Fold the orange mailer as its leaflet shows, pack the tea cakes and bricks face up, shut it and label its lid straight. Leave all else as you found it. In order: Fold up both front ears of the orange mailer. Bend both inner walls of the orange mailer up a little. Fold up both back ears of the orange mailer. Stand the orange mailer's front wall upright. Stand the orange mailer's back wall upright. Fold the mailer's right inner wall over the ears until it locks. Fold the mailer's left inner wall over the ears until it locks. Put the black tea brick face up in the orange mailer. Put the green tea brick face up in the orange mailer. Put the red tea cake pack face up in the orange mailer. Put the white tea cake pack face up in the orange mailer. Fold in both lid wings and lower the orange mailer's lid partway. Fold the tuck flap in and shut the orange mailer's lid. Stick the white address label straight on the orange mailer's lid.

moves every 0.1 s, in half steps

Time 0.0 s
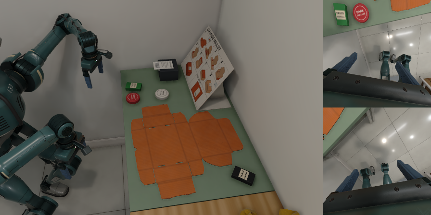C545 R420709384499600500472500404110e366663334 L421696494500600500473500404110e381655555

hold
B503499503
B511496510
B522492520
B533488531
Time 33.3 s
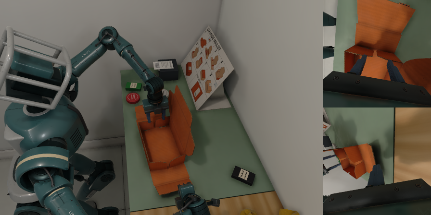C545 R519734367483574565521567429000e461687300 L494729458502600501596498527059e444648508

R507558505e503562512
R497538525e501536508
R491502541
R489464548
R489440548500500500510
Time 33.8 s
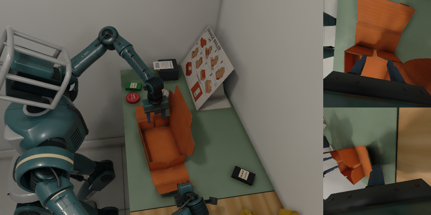C545 R518738374482574565520567428000e462695302 L494729458502600501596498527059e444648508

R488430552500500502507
R485436560500500502531
R484456568498500500500
R481478577494500499540
R482500575490500497534
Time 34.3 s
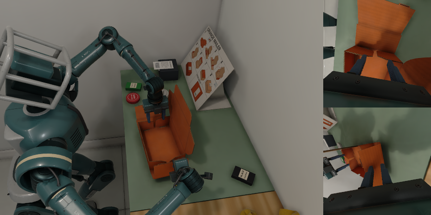C545 R513724390483576563520565427025e467692307 L494729458501600501596499527059e444648508

R485516564485500496500
R491518541488500497500
hold
hold
R500506504498500498500 L498526502498500502491
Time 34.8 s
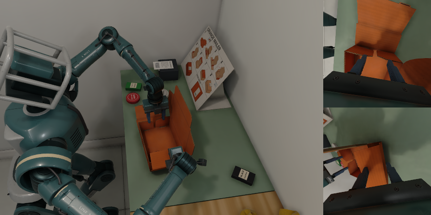C545 R511726399485581557521559422050e471691312 L494729458502600501596498527059e444648508

R496512521491504491500
R494516535482508480493 L498522502
R496516533477510474500e514478516
R499518522477510473495e514478518 L498520502500500504500
R499520512475508473500e514482520
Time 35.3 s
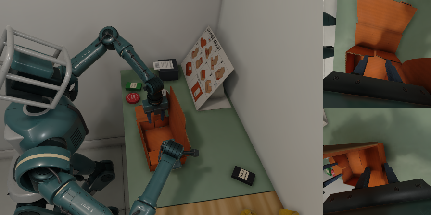C545 R510729405503590544525542413040e474688315 L494729458502600500596498527049e444648508

R499520510473506475496e517486526
R501522506473506475500e517486528
R501524506473506475500e517488528
R502530502473504475500e518492534
R502542500473502475500
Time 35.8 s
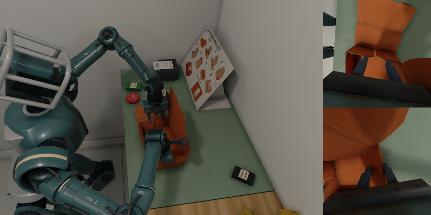C545 R510732407529593522527514405038e478683322 L494729458502600501596498527049e444648508

R503558494478502480500
R503570488482502488500
R503572477
R505574471487500506490
R505574471485500510490
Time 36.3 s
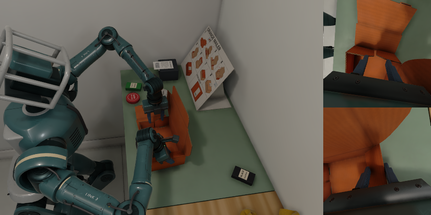C545 R510733408543589518528506404039e479684323 L494729458502600500596498527049e444648508

R505574471483502510490
hold
R506506499500500502500 L506504499500500502500
hold
hold
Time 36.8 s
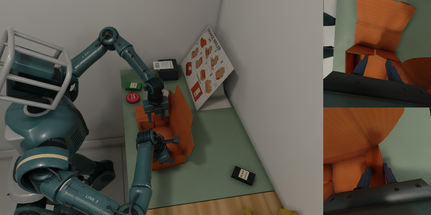C545 R510732408543588521527510404034e478684322 L494729458502600501596498527050e444648508

R502514498494500501490
R502514498494500501490
R502514498494498501490
hold
hold
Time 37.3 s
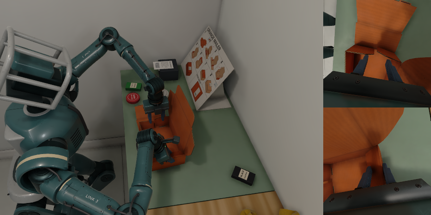C545 R510732407543588521527509404031e478684322 L494729458501600500596499527050e444648508

hold
hold
L502502500
hold
R502516500496498502490
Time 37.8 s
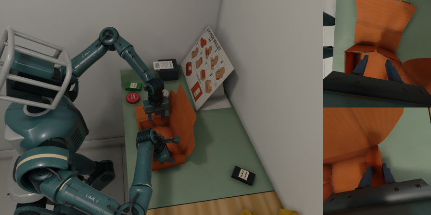C545 R510732407543588520527509404030e478684322 L494730458502600500596498527050e444649508

hold
hold
hold
R500516500
hold
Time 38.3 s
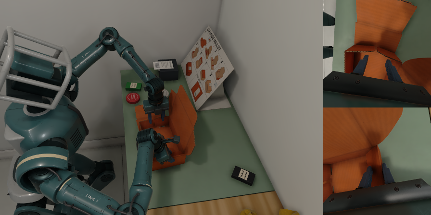C545 R511732407543588520527509404029e478684322 L494730458502600500596498527050e444649508

R500516500496500500490
hold
hold
R500516500496498502500
hold
